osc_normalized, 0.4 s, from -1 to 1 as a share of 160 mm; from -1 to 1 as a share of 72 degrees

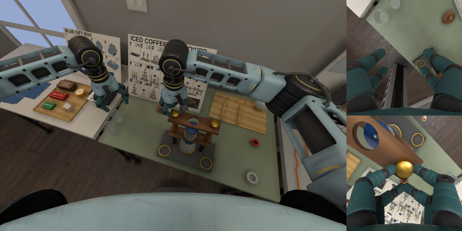R 420 0 1065, 0 0 -100, -37 93 0, 22, tips 19 -19 130, 19 20 131, -19 5 126, -19 -5 126. L 464 240 1052, 0 0 -100, 50 -87 0, 62, tips 19 39 131, 19 -39 131, -19 -39 131, -19 39 131. Base. Head 0 58. Camera 124 2 1497, 53 0 -85, 0 -100 0

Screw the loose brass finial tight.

[0.002, -0.008, 0.000, 0.003, 0.000, -0.059, 0.87, 0.000, 0.000, 0.000, 0.000, 0.000, 0.000, 0.000, 0.000, 0.000, 0.000, 0.000, 0.000, 0.000, 0.000, 0.000, 0.000, 0.000, 0.000, -0.12, 0.000, 0.000, 0.000, 0.000, 0.000, 0.000, 0.000, 0.000, 0.000, 0.000, 0.000, 0.000, 0.000, 0.000, 0.000, 0.000, 0.000]
